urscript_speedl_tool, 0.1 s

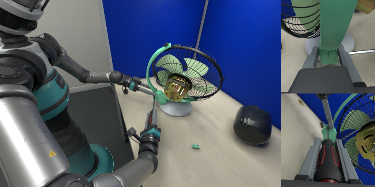R 40 428 437, 14 1 99, 66 -75 -9, 30. L 65 416 598, 92 35 -15, -17 0 -99, 38. Camera 507, -2 58 81, 100 3 0

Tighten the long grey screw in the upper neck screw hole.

speedl(in_tool([0.000, -0.002, -0.003, 0.08, 0.01, -1.16]), a=5) # right
rq_move(255) # right
speedl(in_tool([0.000, 0.000, 0.000, 0.00, 0.00, 0.00]), a=5) # left
rq_move(172) # left
